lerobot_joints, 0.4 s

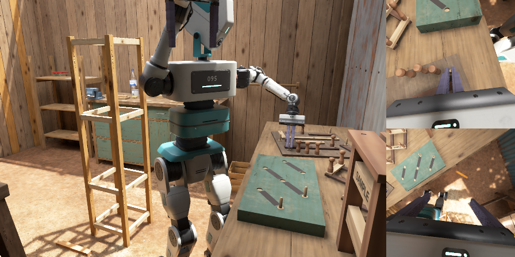R joints 164 -18 147 63 25 111 160, 405 -241 544, 0 0 -100, 0 -100 0, 128. L joints 89 129 -116 118 -71 54 -75, 216 455 40, 32 -39 -86, -77 -64 0, 8. Torso joints 370. Base. Camera 1126 -659 515, -83 48 -27, 50 87 -1
{"right_j1.pos": 164.4, "right_j2.pos": -18.2, "right_j3.pos": 146.7, "right_j4.pos": 62.9, "right_j5.pos": 25.4, "right_j6.pos": 111.3, "right_j7.pos": 159.7, "right_grip.pos": 100, "left_j1.pos": 89.0, "left_j2.pos": 129.5, "left_j3.pos": -116.0, "left_j4.pos": 117.9, "left_j5.pos": -70.6, "left_j6.pos": 54.2, "left_j7.pos": -75.4, "left_grip.pos": 7, "t1.pos": 369.6, "forward.pos": 0.0, "left.pos": 0.0, "turn_left.pos": 0.0}

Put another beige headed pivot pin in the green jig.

{"right_j1.pos": 164.2, "right_j2.pos": -18.0, "right_j3.pos": 146.6, "right_j4.pos": 62.3, "right_j5.pos": 25.3, "right_j6.pos": 111.7, "right_j7.pos": 159.9, "right_grip.pos": 100, "left_j1.pos": 85.7, "left_j2.pos": 132.9, "left_j3.pos": -102.1, "left_j4.pos": 122.4, "left_j5.pos": -66.4, "left_j6.pos": 62.8, "left_j7.pos": -70.8, "left_grip.pos": 0, "t1.pos": 367.7, "forward.pos": -0.1, "left.pos": 0.0, "turn_left.pos": 0.0}
